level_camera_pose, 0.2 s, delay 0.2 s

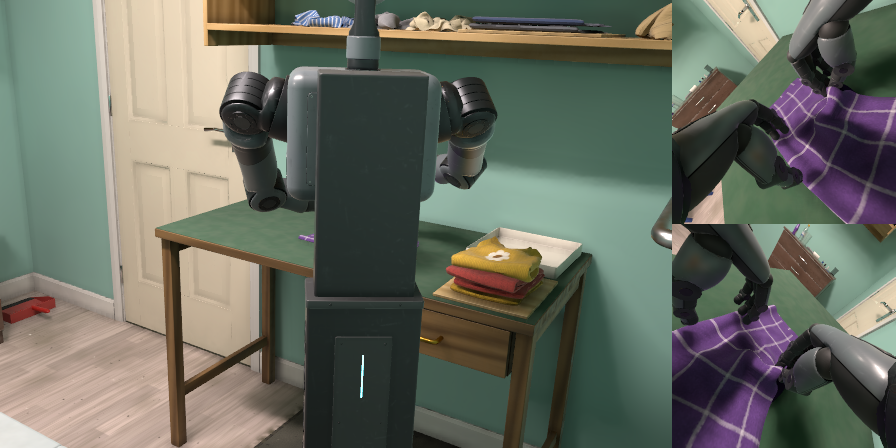R 117 597 1951, -5 100 2, -95 -6 30, 0, tips 16 46 121, 24 56 124, 6 55 124, -13 51 121. L 58 597 1840, -3 100 3, 64 4 -77, 59, tips 17 -9 124, 27 -84 125, 6 -85 125, -16 -85 121. Base. Camera 637, 1 29 96, 100 -3 0
R529649738495600502405494530000t500500500i500500500m500500500r500500500 L514649710497600503564504423059t500500500i500500500m500500500r500500500 B500500500

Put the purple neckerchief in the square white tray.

Rt505520490i499483493m500492496 L516654710497600503564504423059
